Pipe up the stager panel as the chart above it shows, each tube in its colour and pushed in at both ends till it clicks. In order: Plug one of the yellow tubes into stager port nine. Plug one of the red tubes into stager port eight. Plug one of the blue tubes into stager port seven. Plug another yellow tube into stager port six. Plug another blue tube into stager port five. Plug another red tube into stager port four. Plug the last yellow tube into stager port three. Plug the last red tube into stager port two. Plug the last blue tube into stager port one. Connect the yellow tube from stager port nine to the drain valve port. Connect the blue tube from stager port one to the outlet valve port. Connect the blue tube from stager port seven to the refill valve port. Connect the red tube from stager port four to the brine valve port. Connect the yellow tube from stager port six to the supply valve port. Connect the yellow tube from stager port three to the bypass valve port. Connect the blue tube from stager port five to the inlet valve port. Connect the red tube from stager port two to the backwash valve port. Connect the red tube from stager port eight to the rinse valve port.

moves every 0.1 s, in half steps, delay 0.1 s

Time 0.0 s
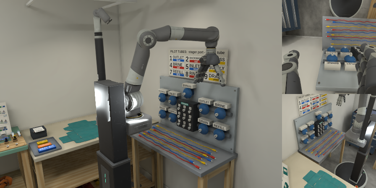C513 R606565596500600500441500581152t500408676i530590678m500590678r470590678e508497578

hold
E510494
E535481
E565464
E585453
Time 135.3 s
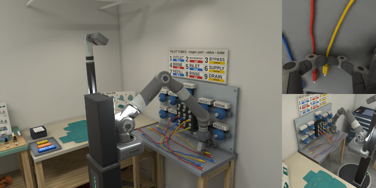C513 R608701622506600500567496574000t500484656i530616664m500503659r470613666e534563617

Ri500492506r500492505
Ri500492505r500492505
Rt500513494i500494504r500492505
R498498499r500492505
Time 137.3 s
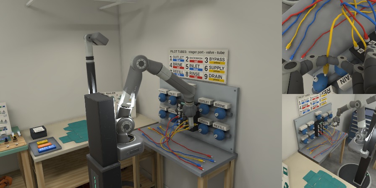C513 R582650633508596527498473596000t500486657i530603673m500504660r470594676e496533591

R466474552503464502500
R465476553503464502500
R465478553505466503500
R464478555505466503500
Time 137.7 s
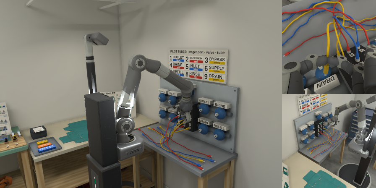C513 R573643646498595531469470590000t500486657i530603673m500504660r470594676e493532591

R465480556505466503500
R472482556503468502500
R486488553503472502500
R501494548503480502500
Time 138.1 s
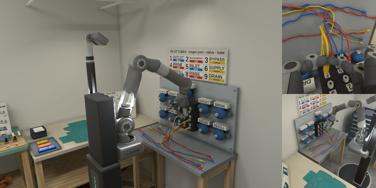C513 R567640657490594532450467580000t500486657i530603673m500504660r470594676e494532593

R516504538502490501500
R522508525500496500500
R514506511
hold
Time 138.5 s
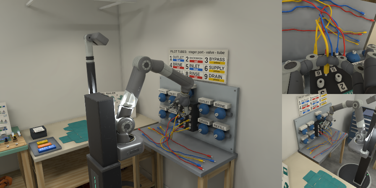C513 R570641665487594532444467576000t500486657i530603673m500504660r470594676e502535597

hold
hold
hold
hold
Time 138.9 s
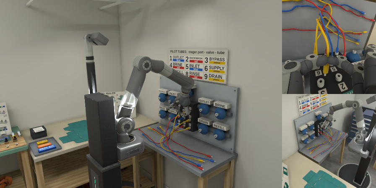C513 R570641664487594532445466576000t500486657i530603673m500504660r470594676e501535597

hold
hold
hold
hold
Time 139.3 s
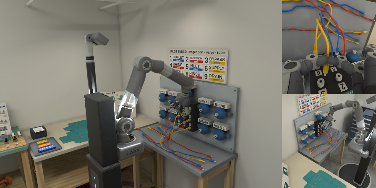C513 R570641664487594532445466576000t500486657i530603673m500504660r470594676e501535597

hold
hold
hold
R514496500
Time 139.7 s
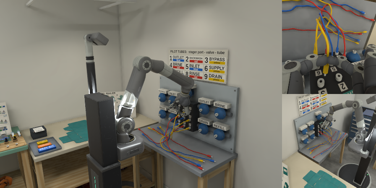C513 R570641664487594532445466576000t500486657i530603673m500504660r470594676e501535597

R526496500
R526498500
R519498500
R511500502
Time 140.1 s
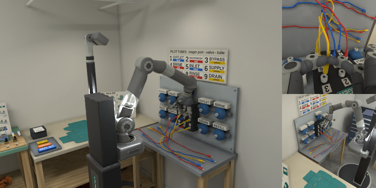C513 R575640664487594532445466576000t500486657i530603673m500504660r470594676e504536598

R506504506
R505508508
R506506506
R508502503
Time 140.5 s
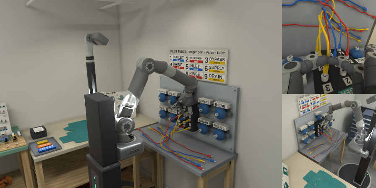C513 R577641666487594532445466576000t500486657i530603673m500504660r470594676e507538599

R509496501
R510494499
R513494498
R513496501
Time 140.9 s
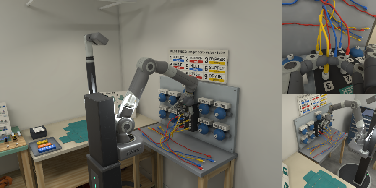C513 R578640665487594532445466576000t500486657i530603673m500504660r470594676e507538599

R515498507
R517500511
R518500513
R519500514
